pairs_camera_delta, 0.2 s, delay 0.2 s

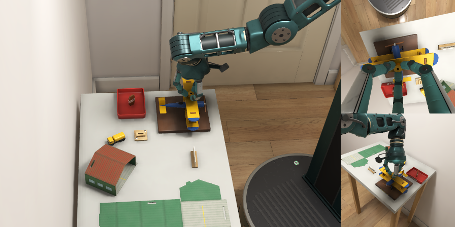R 63 -63 1764, -4 68 73, -58 58 -57, 14, tips 0 -16 151, 13 8 151, -13 7 151. Base. Camera 1362, 4 -67 -74

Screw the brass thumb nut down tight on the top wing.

position x=+0 y=-1 z=-1 rotation rx=+0.6 ry=-5.3 rz=-6.2 grip=+4 thumb thumb_x=+0 thumb_y=-2 thumb_z=+0 index index_x=+1 index_y=+1 index_z=+0 middle middle_x=-2 middle_y=+1 middle_z=+0 | base forward=+0 left=+0 turn_left=+0.0
